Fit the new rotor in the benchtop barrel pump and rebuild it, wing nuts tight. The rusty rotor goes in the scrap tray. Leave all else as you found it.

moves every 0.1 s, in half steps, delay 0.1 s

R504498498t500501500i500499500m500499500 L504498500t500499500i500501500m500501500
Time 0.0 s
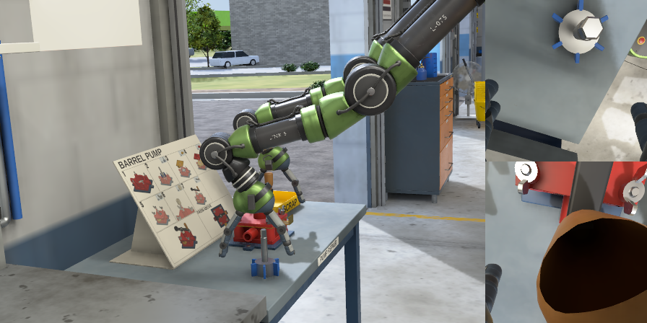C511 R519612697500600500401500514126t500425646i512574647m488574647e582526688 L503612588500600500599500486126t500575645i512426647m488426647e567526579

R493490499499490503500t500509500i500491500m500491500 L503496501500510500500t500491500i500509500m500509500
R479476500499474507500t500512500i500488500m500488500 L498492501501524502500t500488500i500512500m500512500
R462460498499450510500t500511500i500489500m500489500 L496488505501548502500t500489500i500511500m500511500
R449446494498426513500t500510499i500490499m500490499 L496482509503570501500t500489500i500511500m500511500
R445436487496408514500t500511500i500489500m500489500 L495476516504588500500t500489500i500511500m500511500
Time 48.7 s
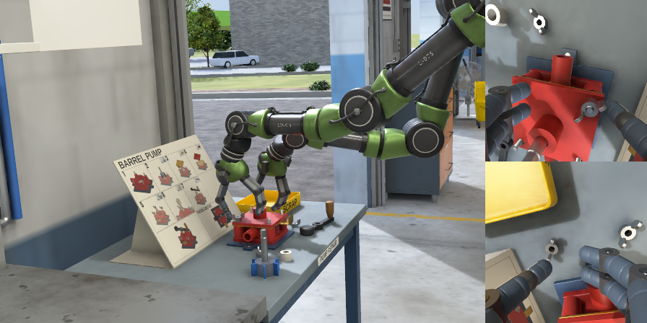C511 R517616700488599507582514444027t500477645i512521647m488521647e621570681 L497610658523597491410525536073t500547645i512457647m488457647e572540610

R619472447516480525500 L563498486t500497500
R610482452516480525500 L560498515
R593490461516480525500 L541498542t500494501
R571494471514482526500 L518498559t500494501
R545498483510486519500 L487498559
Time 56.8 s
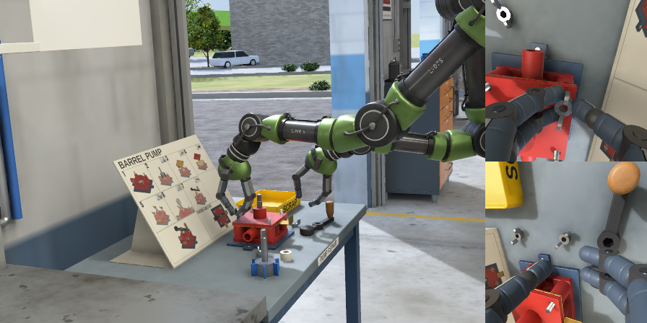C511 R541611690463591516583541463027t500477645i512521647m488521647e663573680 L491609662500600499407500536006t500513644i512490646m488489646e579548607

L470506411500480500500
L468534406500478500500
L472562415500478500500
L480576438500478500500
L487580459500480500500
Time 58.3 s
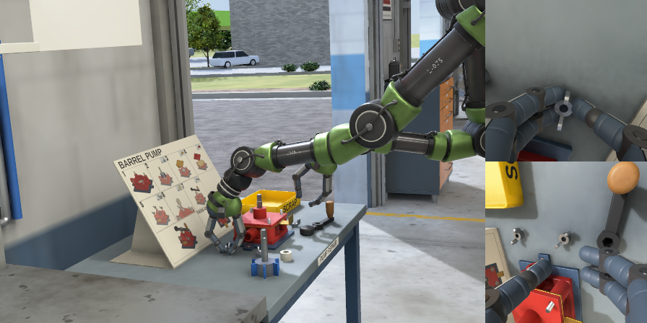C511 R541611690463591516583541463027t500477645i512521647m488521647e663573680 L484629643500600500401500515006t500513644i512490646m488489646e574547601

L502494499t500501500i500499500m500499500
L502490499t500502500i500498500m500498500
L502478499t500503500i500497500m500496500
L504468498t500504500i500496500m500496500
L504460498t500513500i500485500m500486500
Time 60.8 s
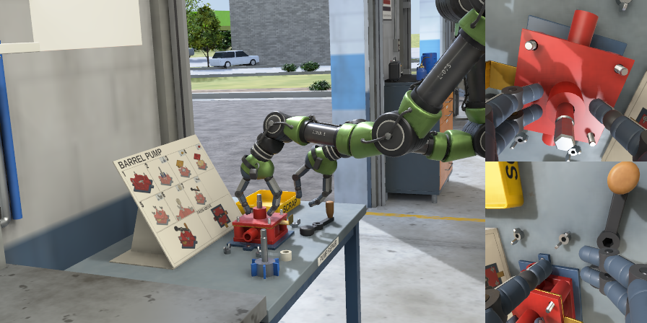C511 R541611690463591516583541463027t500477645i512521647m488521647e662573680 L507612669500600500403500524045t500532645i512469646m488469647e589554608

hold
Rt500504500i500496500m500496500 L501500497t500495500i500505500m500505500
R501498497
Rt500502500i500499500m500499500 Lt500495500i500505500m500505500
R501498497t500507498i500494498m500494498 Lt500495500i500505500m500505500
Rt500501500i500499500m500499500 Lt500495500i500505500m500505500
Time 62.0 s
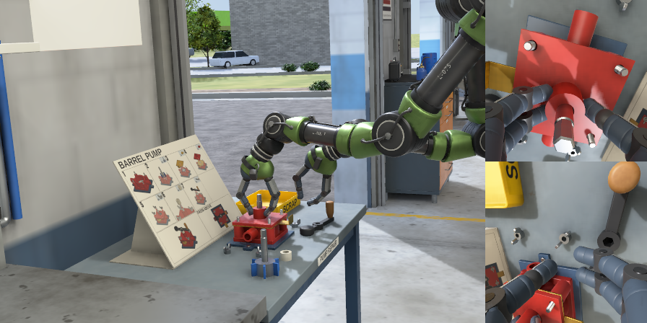C511 R541610690463591516583541463017t500482645i512516647m488517647e662573680 L507612669500600500403500524027t500523645i512479646m488478647e589554608

L502490499m500524490
L502484499i500523491m500525490
L502476499
L502464499
L502452499
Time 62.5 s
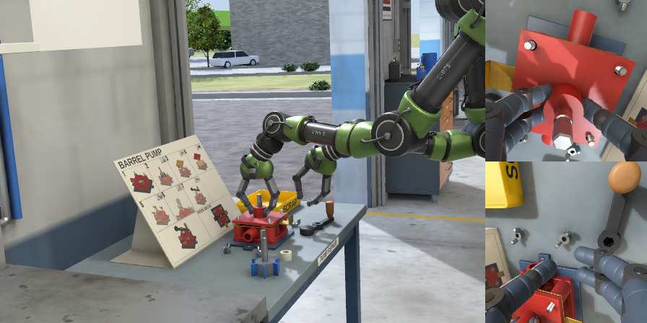C511 R541611690463591516583541463018t500482645i512517647m488517647e662573680 L506611669500600500403500524025t500521644i512479646m488478646e589554608

L501438497
R502498495 L501422497
R493496479 L501412497
R483492457 L501412493500498500500
R470486428 L485426465500494500500
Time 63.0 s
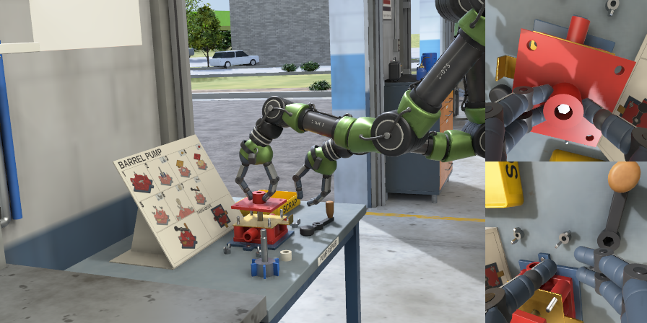C511 R540610689463591516583541463018t500482645i512517647m488517647e662573680 L506600669500600500403500524025t500521644i512479646m488478646e588554608

R461482403 L469444430500488500500
R453480387 L453468396500484500500
R451480379 L443488374500482500500
R454488386 L438506365500482500500
R461500403 L438518363500482500500
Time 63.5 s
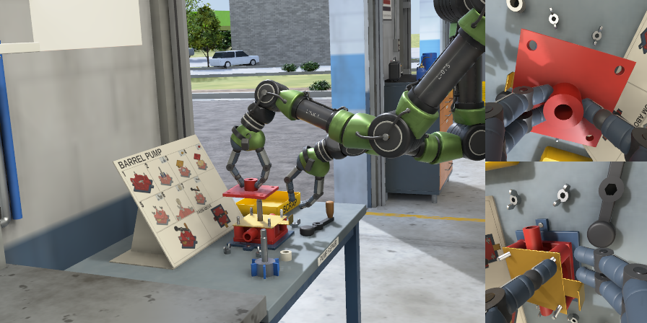C511 R533608672463591517583541463018t500482645i512517647m488517647e651574680 L500590657500600500401500517025t500521644i512479646m488478646e586554604

R476520435 L438530365500482500500
R488538465 L440544369500480500500
R498544488 L443556374498480501500
R502538495 L446568379498482501500
R502526499 L449582389498482501500t500472487i500524490m500525489
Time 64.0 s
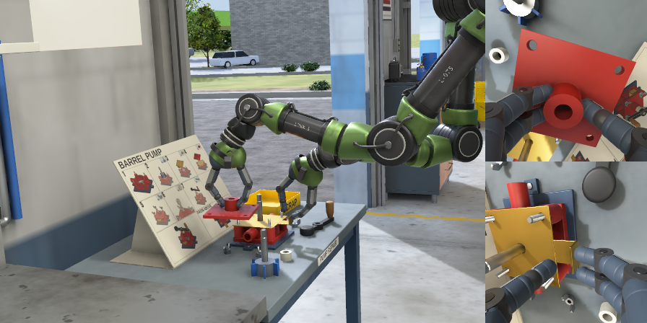C511 R528613660463591517583541463018t500482645i512517647m488517647e643574677 L487598629500600500400500503025t500521644i512479646m488478646e582556592

R502514499500500500500 L455594399500482500500
L463596420500482500500
L474590439500482500500
R503498501 L485580465
L495566482499492503500
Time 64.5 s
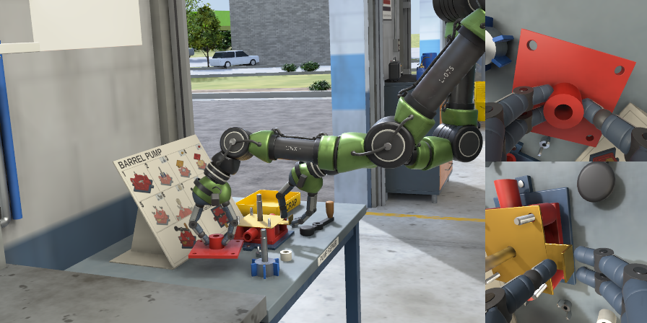C511 R527615659463591517584541463018t500482645i512517647m488517647e643574677 L479615613501600500400501492025t500521644i512480646m488478646e579555587

L501548493
L504532498
hold
L503506501
hold
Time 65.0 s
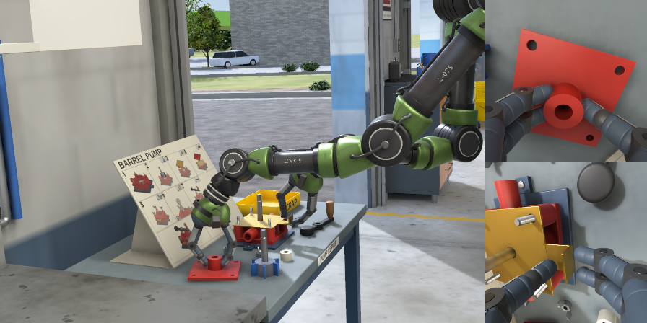C511 R528615660463591517584541463018t500482645i512517647m488517647e643574677 L478625610500600500401500489025t500521644i512480646m488478646e577554587

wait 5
R501498502 L503498501
hold
hold
hold
Rt500503500i500495500m500496500 Lt500479491i500518493m500519492
R503500501t500504500m500495500 L504496500t500492498i500506498m500507498
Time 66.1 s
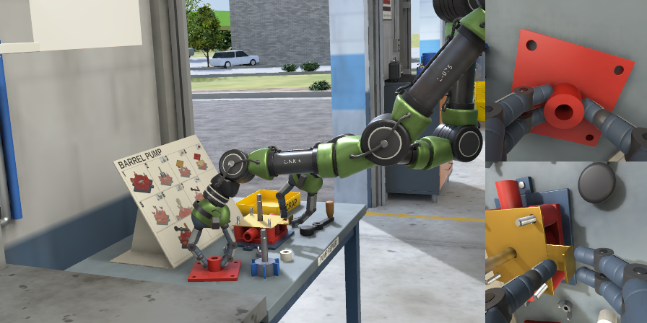C511 R527615660463591517584541463017t500482645i512517647m488517647e643574677 L478626611500600500401500489025t500521644i512480646m488479646e577554587

Rt500504500i500494500m500495500 L504492500t500501500i500499500m500499500
Rt500504501i500494500m500494500 L504488500t500502500i500498500m500498500
R502500499t500504501i500497500m500495500 L503478501t500503500i500497500m500497500
Rt500505500i500500499m500494500 L503466501t500503500i500496500m500496500
Rt500506499i500501499m500499499 L503456501t500508500i500492500m500493500
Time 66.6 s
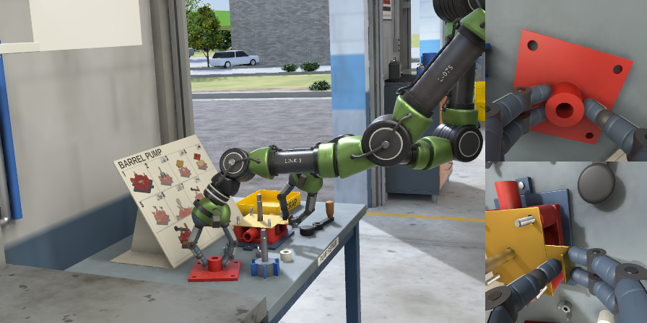C511 R528615660463591517584541463005t500488646i512510647m488510647e643574677 L478624611500600500401500489032t500525645i512477646m488476646e578555587

Ri500499499m500498499 L502448499502500499500t500506500
Rt500511495i500490497m500489496 L509442495511494503500
Rt500520488i500481492m500480491 L517436489524486507500
R503496501t500527482i500476488m500473486 L537426480533482511500t500501500
R503490501m500475486 L553418471539480513500
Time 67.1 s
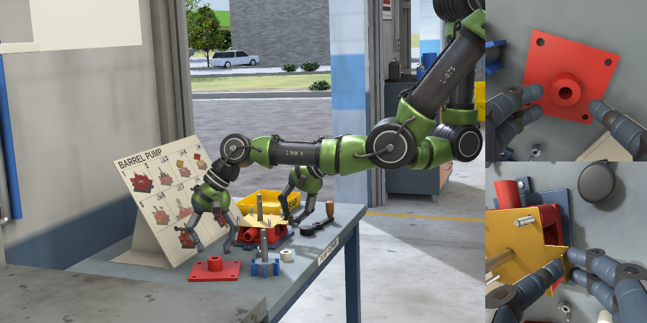C511 R527616660463591516584541463000t500492645i512509646m488509647e643574677 L479615610498600504401499486045t500531645i512469646m488469646e580557585

R502482499 L570420465539478513500
R502472499 L584426457539478513500
R502460499 L595442453539478513500
R502448499 L605458450541478512500
R503428501 L608476448541478512500
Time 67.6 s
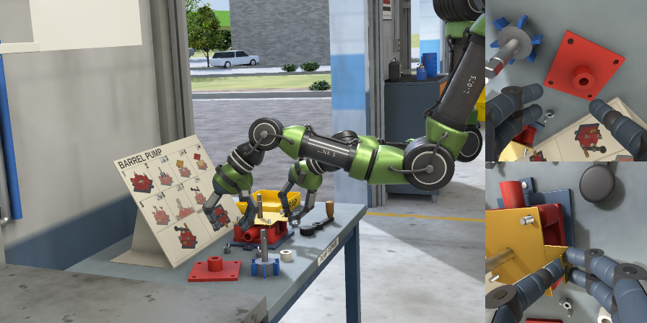C511 R527613660463592516584540463000t500493645i512508646m488508646e643574677 L491601604487595529404495472046t500532645i512469646m488469646e598567576

R503412501 L610490447541478512500
R503402501 L603502451539478513500
R506402506501502502500 L593510457539480513500
R524414528501508502500 L572516466539480513500
R547432557501518502500 L555518475539480513500
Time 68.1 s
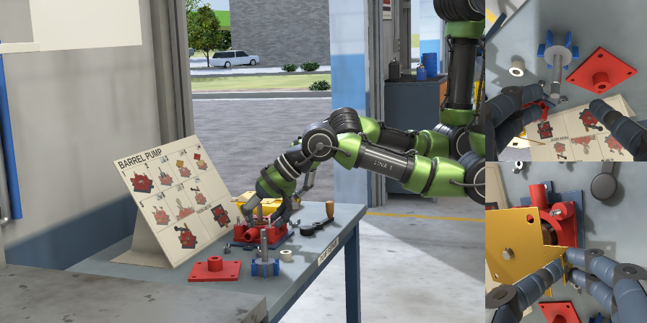C511 R528597660463592516584540463000t500493645i512508646m488508646e641574676 L510598595473583550410497457046t500532645i512469646m488469646e625574570

R570454583501524502500 L535514485528484510500
R584470600501528502500
R588484609501530502500 L508502498
R590498613501530502500
R589512611503530501500
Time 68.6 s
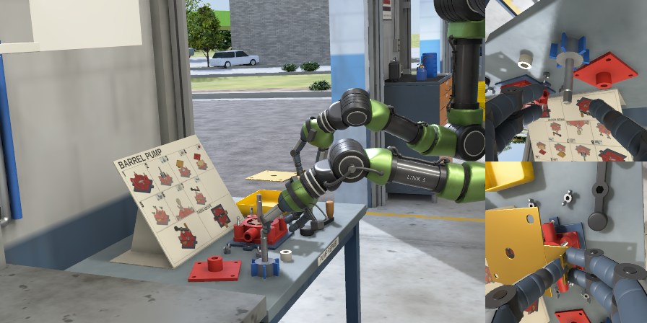C511 R539588674466592521577540451000t500493645i512508646m488508646e649574679 L517601592463571560415500448046t500532645i512469646m488469646e638574570

R590526608503530501500
R587542603503530501500
R585558599503530501500
R577576592503530501500
R570590583503530501500
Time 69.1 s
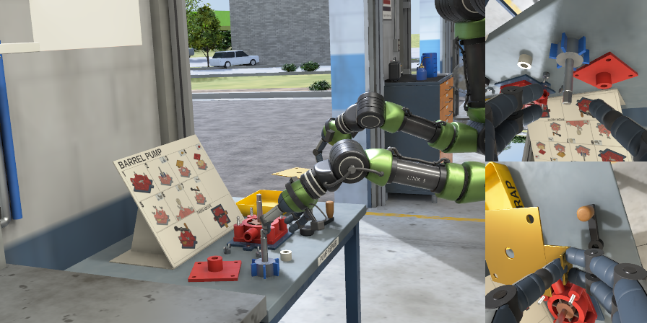C511 R556594695471592528566540437000t500493645i512508646m488508646e666572682 L517601592463571560415500448046t500532645i512469646m488469646e638574570

R560604572501528502500
R550612559501528502500
R540608544501528502500
R531596531503528501500
R519582519503522501500
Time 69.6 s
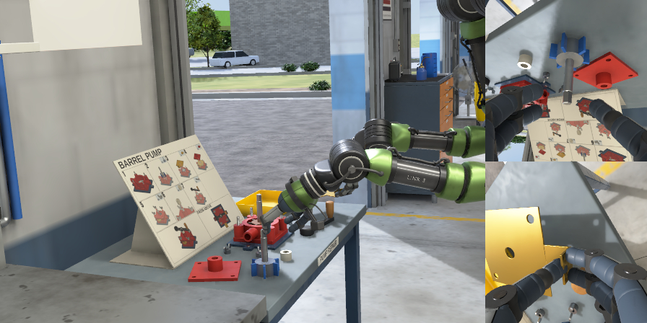C511 R567614710476592532553540425000t500492645i512508646m488508646e676570679 L517601592463571560415500448046t500532645i512469646m488469646e638574570

R509568509i500477488m500476488
R504550503
R502534499
R504520498
hold
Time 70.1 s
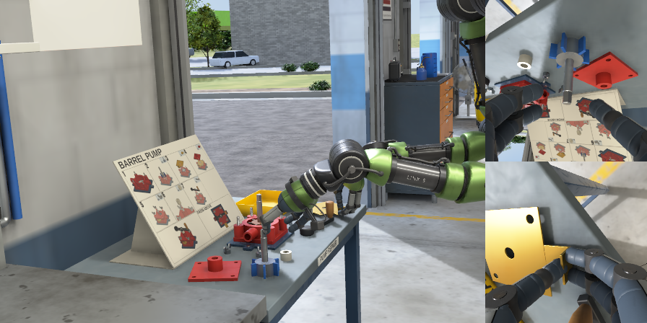C511 R569628712480591535546541421000t500492645i512507646m488508646e674570679 L517601592463571560415500448046t500532645i512469646m488469646e638574570

hold
hold
hold
Rt500514493i500488495m500488495 L492510511t500496500i500504500m500505500
R503494501t500501500i500499500m500499500 L483522523
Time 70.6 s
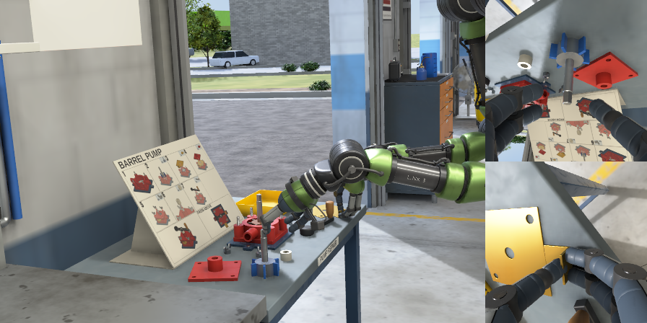C511 R569629712480591535546541421000t500492645i512507646m488507647e674570679 L517601592463571560415500448045t500532645i512469646m488469646e638574570

R503492501t500499500i500502500m500501500 L473538539i500504500
R503488501t500498500i500503500m500503500 L468550547t500496500i500504500m500505500
R502480499t500497499i500504499m500503499 L468548547503500501500i500504500
R502470499t500492499i500508500m500508499 L473544542t500498500i500502500m500502500
R502462499t500487500i500512501m500513500 L480534534t500488497i500509498m500509498
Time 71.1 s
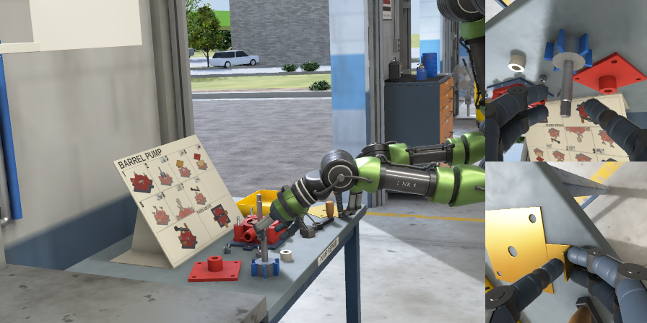C511 R569627712479591536546541421004t500489645i512511646m488511647e674570679 L512608599463571560415500448034t500526645i512475646m488476646e633574569

R504458498498500501500i500510501m500511500 L486526525t500497500i500502500m500503500
R505452488490498507500 L493516517t500489497i500509498m500510498
R507444476481498515500i500503500 L498510508t500505502i500497501m500496501
R502428453473498521500
R490418435469500523500
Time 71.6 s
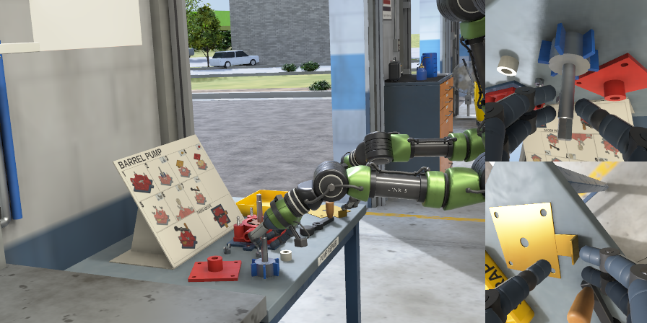C511 R570618710475592530544539419029t500476645i512522647m488523646e678569679 L509613604463570561415500448021t500519644i512480646m488482646e630574570

R470414419468500524500
R447422410468500524500
R428432409468498524500
R413444411468498524500
R403454416468498524500
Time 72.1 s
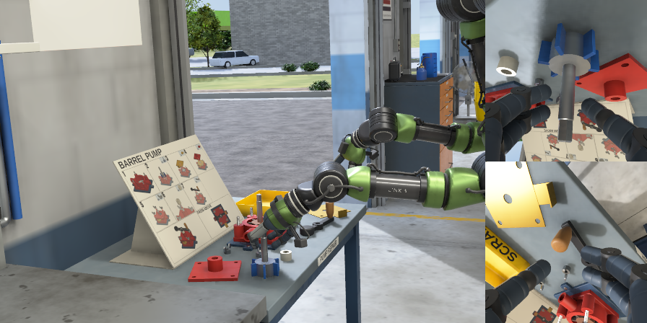C511 R563604696462591513539529413030t500476645i512523647m488523646e676570682 L509613604463570561415500448030t500524645i512477646m488477646e630574570

R395462423468498524500
R387470429468498524500
R383476438468498524500
R382482450468498524500
R387488463468500524500
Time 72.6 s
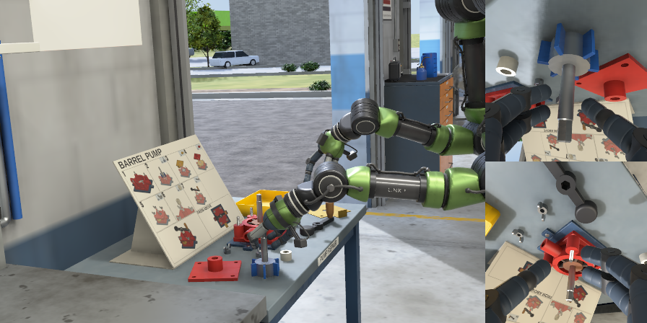C511 R542597680448585493537516408030t500476645i512523647m488523646e660573681 L509613604463570561415500448030t500524645i512477646m488477646e630574570

R404492477466500525500
R428496489468500524500
R457498496476498520500
hold
R494498501
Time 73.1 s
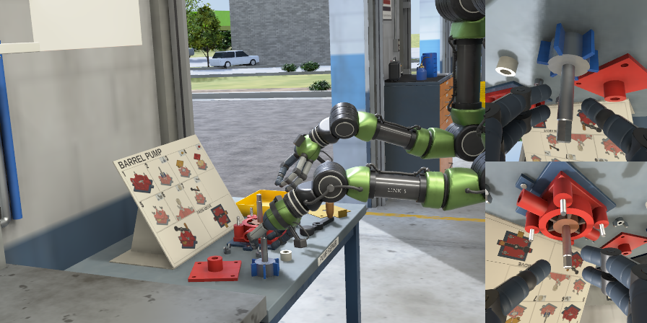C511 R523595675436573476536502407030t500476645i512523647m488523646e650574679 L509613604463570561415500448030t500524645i512477646m488477646e630574570

R500498500
hold
hold
hold
R487510493
R473522487
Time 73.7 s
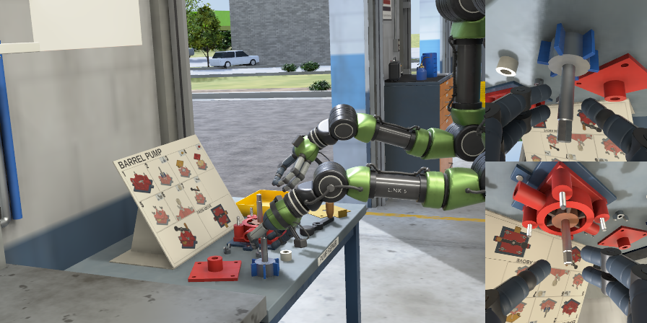C511 R522596675434571474536500407030t500476645i512523647m488523646e650574679 L509613604463570561415500448030t500524645i512477646m488477646e630574570

R456540481
R445550478
R445552478
R450544479500502500500
R462534484
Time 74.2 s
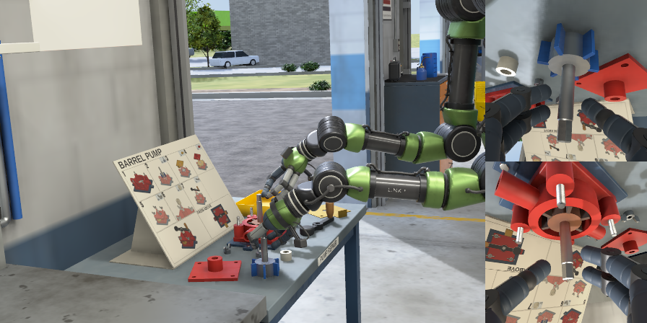C511 R513604671434571474536500407030t500476645i512523647m488523646e643574678 L509613604463570561415500448030t500524645i512477646m488477646e630574570

R473526487
R485516492500500500500
L503498501
hold
hold
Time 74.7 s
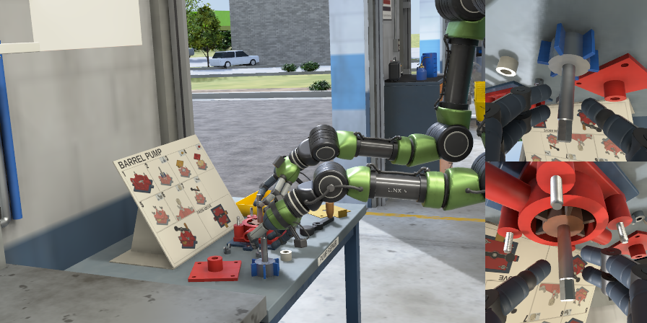C511 R508608669434571475536500407030t500476645i512523647m488523646e637573678 L509613604463570561415500448030t500524645i512477646m488477646e630574570

hold
R500500500t500505500i500495500m500495500 Lt500495500i500504500m500504500
L500500500498500501500
R500502500i500495500 Lt500495500i500504500m500505500
Rt500505500i500495500m500495500 Lt500495500i500504500m500505500
Ri500495500m500495500 Lt500495500i500504500m500504500
Rt500505500i500495500 Lt500495500i500504500m500505500
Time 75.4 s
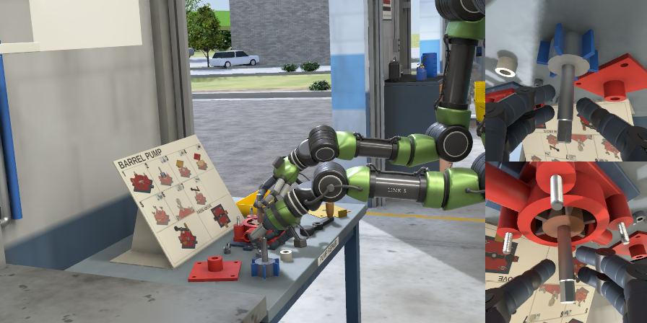C511 R508608669434571475536500407019t500481645i512517647m488518646e637573678 L508613604463571560415500448019t500518645i512481646m488482646e630574570

R503498501t500505500i500495500m500495500 Lt500495500i500504500m500505500
Rt500502500i500495500m500495500 Lt500499500i500504500m500505500
Rt500499500i500495500m500495500 Li500504500m500505500
Ri500500499m500495500 Li500504500m500505500
R502496499t500508497i500495497m500496498 L502498499t500493497i500503498m500504498
